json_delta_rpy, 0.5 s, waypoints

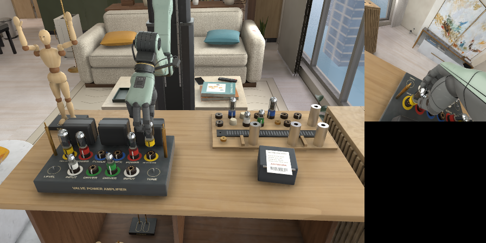R 730 2 200, -1 0 -100, 98 -18 -1, 26, tips 19 35 148, 31 80 150, 7 80 149, -13 51 68. Base. Camera 1511 185 703, -84 -7 -53, -6 100 -4

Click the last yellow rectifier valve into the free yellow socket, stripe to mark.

{"arm": {"position": {"x": 4.2, "y": -1.5, "z": -18.1}, "rotation": {"roll": 0.0, "pitch": -0.7, "yaw": -0.1}, "grip": 0.10, "thumb": {"thumb_x": 5.2, "thumb_y": 38.2, "thumb_z": -15.9}, "index": {"index_x": -2.9, "index_y": -19.6, "index_z": -6.8}, "middle": {"middle_x": -0.3, "middle_y": -18.6, "middle_z": -7.8}, "ring": {"ring_x": 0.0, "ring_y": -0.8, "ring_z": 0.5}}}
